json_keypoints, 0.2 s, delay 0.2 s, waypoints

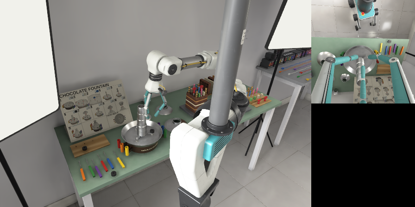R 412 -186 275, 10 6 -99, 69 71 11, 37, tips 0 -25 199, 22 13 199, -22 12 200. Base. Camera -227 483 907, 57 -63 -52, -74 -67 1
{"arm": {"points": [400.3, -192.8, 393.9, 391.9, -206.2, 271.5, 431.6, -165.3, 277.8], "thumb": [0.0, -25.4, 199.5], "index": [21.6, 12.7, 199.3], "middle": [-21.7, 12.2, 199.7]}, "base": [0.0, 0.0, 0.000]}

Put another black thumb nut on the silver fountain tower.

{"arm": {"points": [387.5, -153.3, 380.4, 378.0, -169.0, 258.3, 418.8, -127.5, 263.8], "thumb": [0.0, -25.6, 199.5], "index": [22.0, 12.2, 199.5], "middle": [-22.0, 12.2, 199.7]}, "base": [0.0, -0.7, 0.000]}
